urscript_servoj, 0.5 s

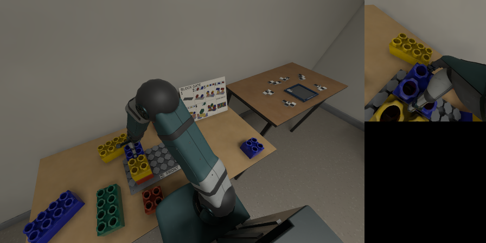R joints -26 32 119 2 25, 498 247 143, -23 17 -96, 97 10 -21, 96, tips 15 -12 123, 21 105 124, 4 107 126. Torso joints 627. Base. Camera 11 141 856, 60 -27 -75, -41 -91 0
servoj([-0.4574, 0.5663, 2.0712, 0.0355, 0.4332])
rq_move(0)
set_thumb([0.015, -0.012, 0.123])
set_index([0.021, 0.105, 0.124])
set_middle([0.004, 0.107, 0.126])
set_torso([0.627])
set_base([0.000, 0.000, 0.0000])

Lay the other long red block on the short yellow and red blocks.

servoj([-0.4382, 0.4538, 2.0626, 0.1567, 0.4134])
set_index([0.021, 0.105, 0.125])
set_base([0.000, 0.000, 0.0006])
